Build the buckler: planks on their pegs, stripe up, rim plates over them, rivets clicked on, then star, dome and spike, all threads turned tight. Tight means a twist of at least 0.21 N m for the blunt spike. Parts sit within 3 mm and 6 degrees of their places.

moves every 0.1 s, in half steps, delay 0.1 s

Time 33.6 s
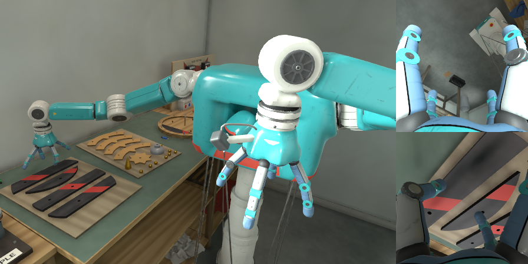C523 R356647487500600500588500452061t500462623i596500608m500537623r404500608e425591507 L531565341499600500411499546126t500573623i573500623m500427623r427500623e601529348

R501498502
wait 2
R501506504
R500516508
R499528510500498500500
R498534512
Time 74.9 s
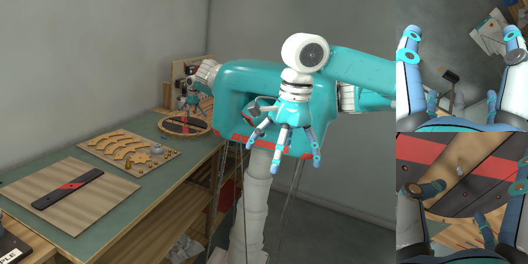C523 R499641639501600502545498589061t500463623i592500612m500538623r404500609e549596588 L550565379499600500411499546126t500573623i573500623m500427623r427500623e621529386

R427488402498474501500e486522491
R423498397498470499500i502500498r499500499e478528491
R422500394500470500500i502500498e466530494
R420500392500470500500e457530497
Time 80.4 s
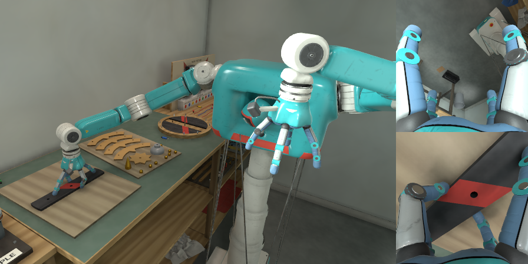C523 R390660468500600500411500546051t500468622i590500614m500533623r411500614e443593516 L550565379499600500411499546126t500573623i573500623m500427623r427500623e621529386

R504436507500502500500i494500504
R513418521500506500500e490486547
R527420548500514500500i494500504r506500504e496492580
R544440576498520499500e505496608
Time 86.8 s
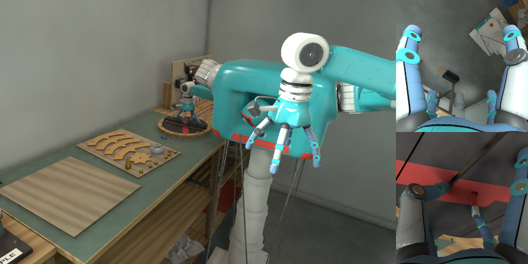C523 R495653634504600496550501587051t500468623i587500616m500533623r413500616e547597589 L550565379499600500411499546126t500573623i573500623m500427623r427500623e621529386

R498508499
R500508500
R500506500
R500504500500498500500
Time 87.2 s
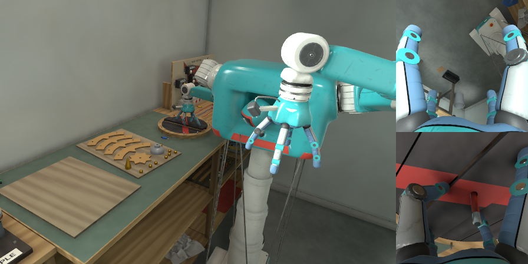C523 R495655634503600497550501587051t500468623i587500616m500533623r414500617e547598589 L550565379499600500411499546126t500573623i573500623m500427623r427500623e621529386

hold
R500500500498500499500
R500500500
R500498500
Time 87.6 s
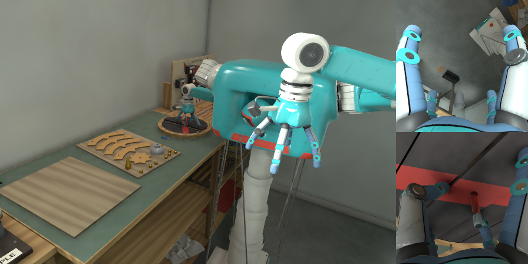C523 R495655634502600498550501587051t500468623i587500616m500533623r414500617e547598588 L550565379499600500411499546126t500573623i573500623m500427623r427500623e621529386

R499494502497500497500
R499490502495500494500
R499490502494500494500
hold
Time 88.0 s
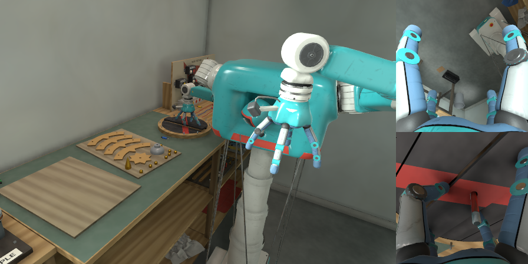C523 R495654634504600496550501587051t500468623i587500616m500533623r414500617e547597589 L550565379499600500411499546126t500573623i573500623m500427623r427500623e621529386

R500502500
R500508500
R500510500497500497500
R499498502500500500500
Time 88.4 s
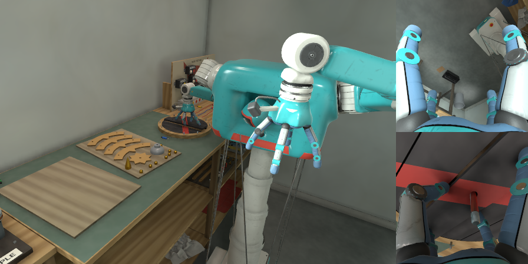C523 R495654634504600495550502587051t500468623i588500615m500533623r415500617e546597589 L550565379499600500411499546126t500573623i573500623m500427623r427500623e621529386

R499496502498500499500
Rt500508498i494500503m500481494
Rt500505499m500483494
Rt500504499i495500503m500483494
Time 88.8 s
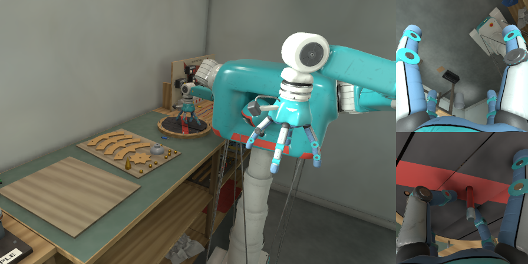C523 R495654635504600495550502587028t500483619i583500618m500525621r417500619e546597590 L550565379499600500411499546126t500573623i573500623m500427623r427500623e621529386

Rt500504499i494500503m500483493
Rt500488505i505500497m500505502r493500495
Rt500485505i516500488m500509502r487500489
R497500495i517500486m500511503
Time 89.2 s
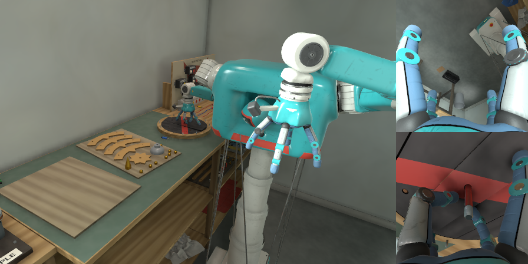C523 R495654635504600495549503587029t500481620i584500618m500523622r415500617e546596590 L550565379499600500411499546126t500573623i573500623m500427623r427500623e621529386

Ri512500491m500507501
Ri503500498m500502500r493500494
R502496501499500498500m500499499
R500492500500500494500i499500501m500498500r497500497
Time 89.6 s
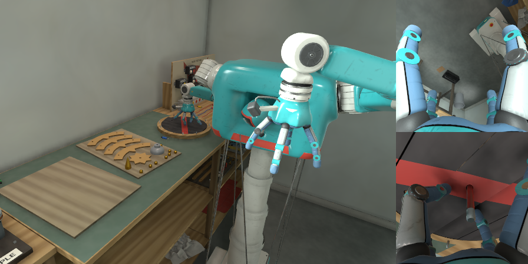C523 R495654634504600494549503587047t500471623i598500607m500531623r406500611e546597590 L550565379499600500411499546126t500573623i573500623m500427623r427500623e621529386

R498488499500500492500
R497486497500500492500
R499490498500500492500
R499498498500500494500
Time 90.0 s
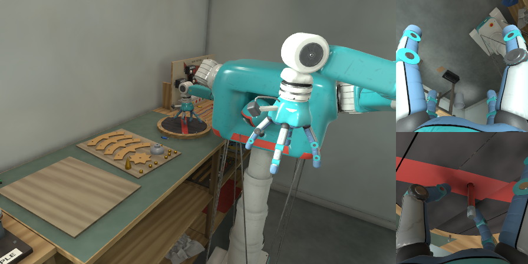C523 R494652634510599494550500587046t500471623i596500609m500530623r404500609e544595591 L550565379499600500411499546126t500573623i573500623m500427623r427500623e621529386

R500506500
R500510500
R500508500
R500504500
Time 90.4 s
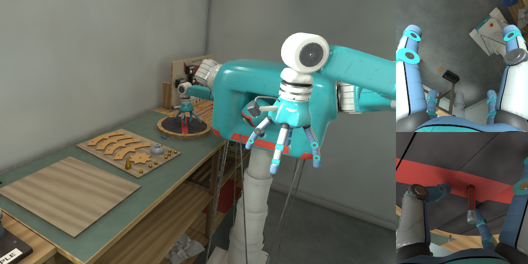C523 R494654634512599494549499587045t500471623i596500609m500530623r404500609e543595592 L550565379499600500411499546126t500573623i573500623m500427623r427500623e621529386

hold
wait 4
R501498498
hold
hold
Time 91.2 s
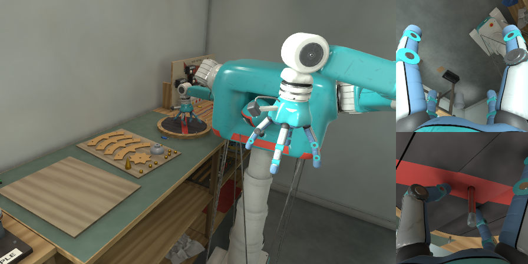C523 R494654634512599494549499587045t500471623i596500609m500530623r404500609e543596592 L550565379499600500411499546126t500573623i573500623m500427623r427500623e621529386

hold
R496490499503502505500
R494484498505502510500
R493490496508502515500
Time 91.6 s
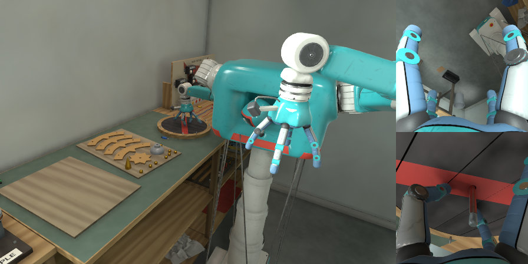C523 R494654633511599495550499587045t500471623i596500609m500530623r404500609e544596591 L550565379499600500411499546126t500573623i573500623m500427623r427500623e621529386

R491500495508502515500e514524475
R493502496505502510500e504524480
hold
hold
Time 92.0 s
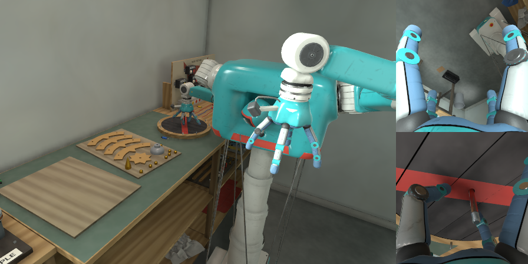C523 R492653633502600500551499586045t500471623i596500609m500530623r404500609e547599587 L550565379499600500411499546126t500573623i573500623m500427623r427500623e621529386

hold
R500500500
R500504500
R501506498
R501508498
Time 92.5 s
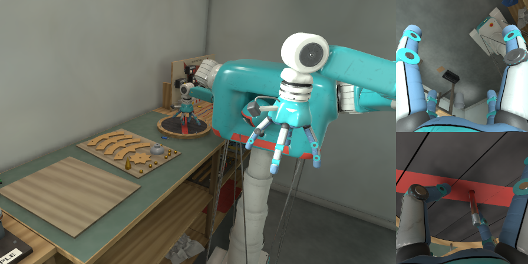C523 R492654633501600500551499586045t500471623i596500609m500530623r404500609e547599587 L550565379499600500411499546126t500573623i573500623m500427623r427500623e621529386

R501508498
R500508500
R500504500
hold
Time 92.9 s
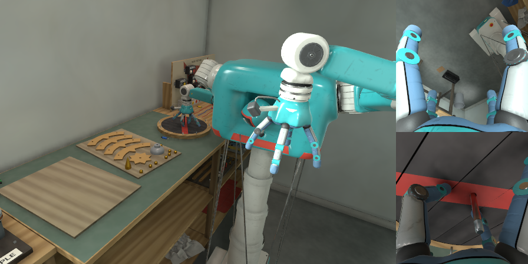C523 R492656632501600500551499586045t500471623i596500609m500529623r404500609e547600587 L550565379499600500411499546126t500573623i573500623m500427623r427500623e621529386

hold
R500490500
R500478500
R500458500
R500446500e505484510
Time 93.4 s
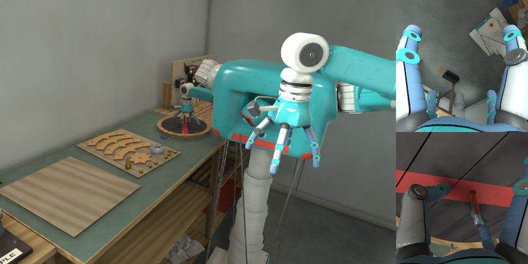C523 R492653632501600500552499586045t500471623i596500609m500530623r404500609e547599587 L550565379499600500411499546126t500573623i573500623m500427623r427500623e621529386

R500440500499500502500e505484510
R500442500e505482510
R500454500
R500468500
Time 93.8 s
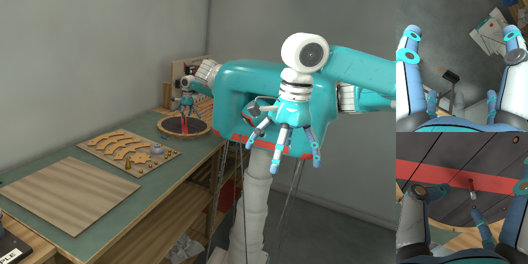C523 R492641632500600500552500586045t500471623i596500609m500530623r404500609e549595589 L550565379499600500411499546126t500573623i573500623m500427623r427500623e621529386

R500482500
hold
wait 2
Rt500498501m500502500
Rt500487504m500512503
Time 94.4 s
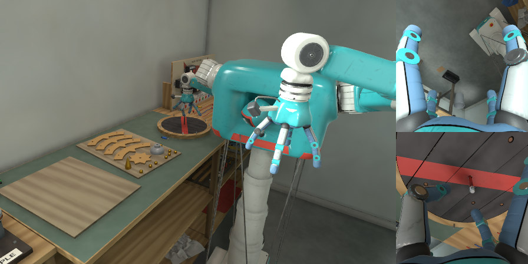C523 R492638632500600500552500586045t500471623i596500609m500530623r404500609e549593590 L550565379499600500411499546126t500573623i573500623m500427623r427500623e621529386

Rt500473504m500528503
Rt500464500m500534501
Rt500470497m500532497
Rm500521496
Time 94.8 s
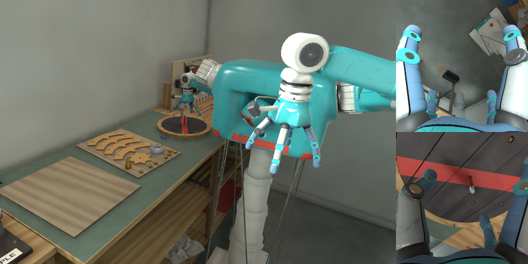C523 R492638632500600500552500586102t500441627i596500609m500557627r404500609e549593590 L550565379499600500411499546126t500573623i573500623m500427623r427500623e621529386

Rt500491498
Rt500495499
Rt500497499
hold
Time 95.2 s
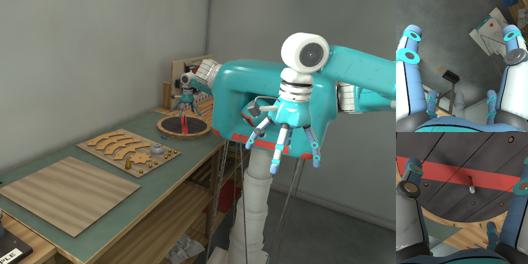C523 R492638632500600500552500586126t500427623i596500609m500572623r404500609e549593590 L550565379499600500411499546126t500573623i573500623m500427623r427500623e621529386

R500490500t500509500m500492500
R498478499t500513500m500488500
R487468496499506502500t500512500m500489500
R467468486499516502500t500509499m500490499
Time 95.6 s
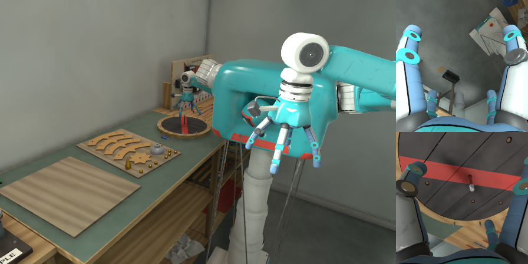C523 R492635632500600500552500585113t500436624i596500609m500563624r404500609e549593591 L550565379499600500411499546126t500573623i573500623m500427623r427500623e621529386

R443480474500530500500t500507500m500489500e459516510
R423500466500540500500m500489500e441530507
R404514458500548500500t500505500m500488500e425538504
R391520452500556500500t500506500m500488498e410542502
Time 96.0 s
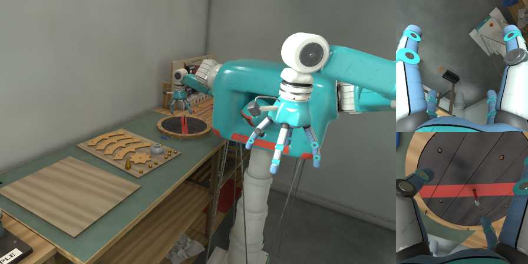C523 R478633626500600500571500571093t500444623i596500609m500551623r404500609e541595593 L550565379499600500411499546126t500573623i573500623m500427623r427500623e621529386

R384520450499560502500t500507500m500488495e406530505
R382520449499562502500t500508500m500488491e412510508
R382520449500562500500t500508500m500488490e406504507
R382520447500562500500t500508498m500495495e403500502
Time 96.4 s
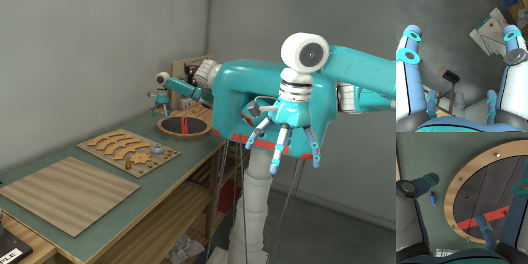C523 R453638615500600500594500533070t500453623i596500609m500536617r404500609e522601594 L550565379499600500411499546126t500573623i573500623m500427623r427500623e621529386

R380520447499562502500t500508495m500496496e402492499
R384520450499562502500t500510492e401484495
R384520450499564502500t500511490m500501500e396488485
R382520449499562502500t500508497i499500500m500495497r501500501e392484475
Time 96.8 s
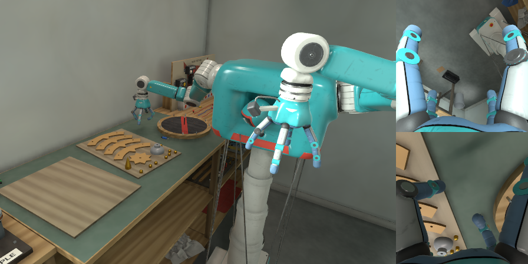C523 R427643604500600500599500488053t500464617i596500609m500531612r404500609e500599594 L550565379499600500411499546126t500573623i573500623m500427623r427500623e621529386

R382518449499562502500t500498500i500500499m500500499r499500500e389488460
R382518449499562502500t500499499
R393518453499556502500t500501496i502500498
R406514459502550501500t500504499i502500498m500496499r501500501
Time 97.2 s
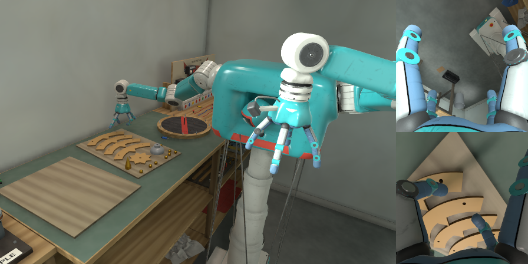C523 R402648593500600499584500446049t500467614i593500611m500530611r404500608e476597585 L550565379499600500411499546126t500573623i573500623m500427623r427500623e621529386

R429510472502538501500t500499501i503500497m500500501
R453506482499526502500t500501499m500499500r499500499
R476502490499514502500m500502501
R490500497500506500500
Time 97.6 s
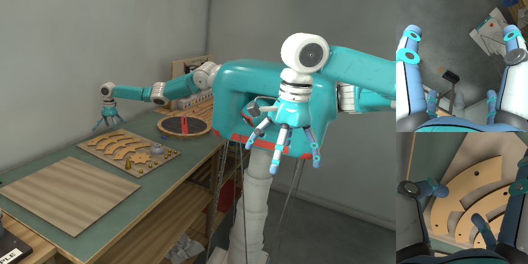C523 R388650587500600500568500426046t500469613i593500612m500529611r404500609e459592573 L550565379499600500411499546126t500573623i573500623m500427623r427500623e621529386

hold
hold
hold
R502496501
Re503512503 Le498504501
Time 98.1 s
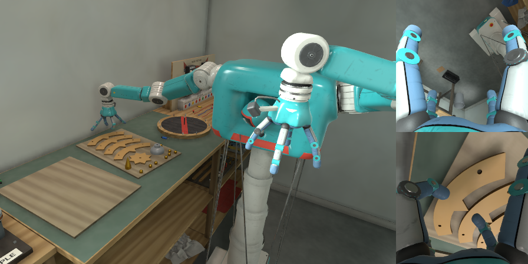C523 R387650586500600500567500425047t500470611i593500612m500530611r405500610e458592572 L550565379499600500411499546126t500573623i573500623m500427623r427500623e621529386

Re503520505 Le497510503
Re503522505 Le497514503
R499498502e501516504 Le497510503
hold
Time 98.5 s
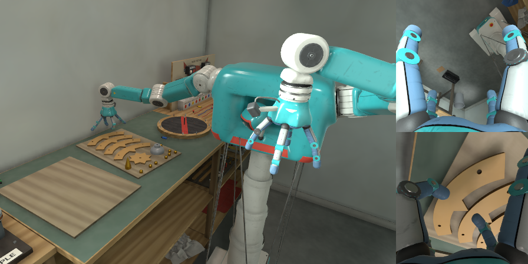C523 R387650586500600500567500425047t500470611i593500612m500530611r405500610e458595572 L550566379499600500411499546126t500573623i573500623m500427623r427500623e620531386

hold
R500496500
hold
hold
R500500500
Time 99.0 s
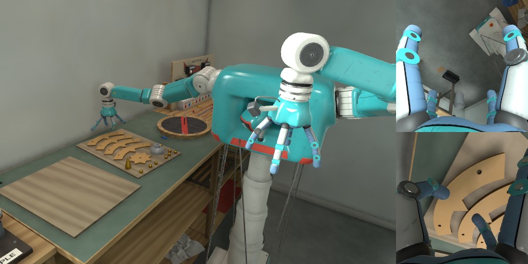C523 R387650586500600500567500425047t500470611i593500612m500530611r405500610e458596573 L550565379499600500411499546126t500573623i573500623m500427623r427500623e620531387

R500508500
R498518501
R495532503498500499500
R493540502498500499500
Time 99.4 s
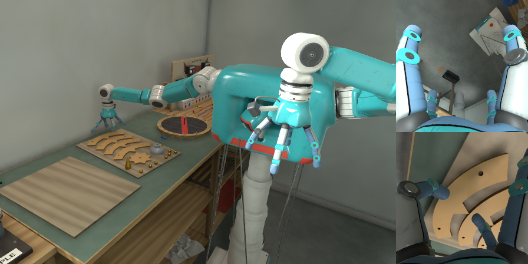C523 R387653586500600500567500425047t500470611i593500612m500530611r405500610e458596572 L550565379499600500411499546126t500573623i573500623m500427623r427500623e620531387

R496540501498500499500
R498534501498500499500
R499526502
R499518502
